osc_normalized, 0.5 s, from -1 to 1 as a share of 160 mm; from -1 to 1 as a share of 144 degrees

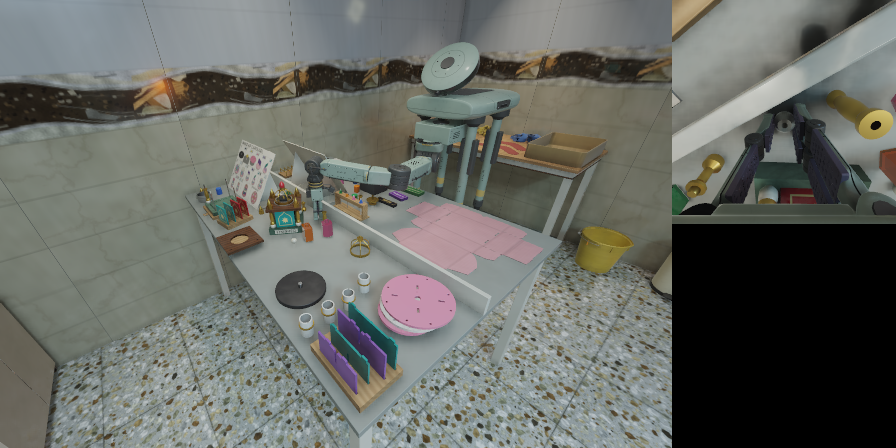R 807 -164 22, 0 0 -100, 50 87 0, 22. Base. Camera 1433 839 663, -51 -70 -51, -79 61 -4

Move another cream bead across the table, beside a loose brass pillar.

[0.000, 0.001, -0.004, 0.000, 0.000, 0.000, 0.40, 0.000, 0.000, 0.000]
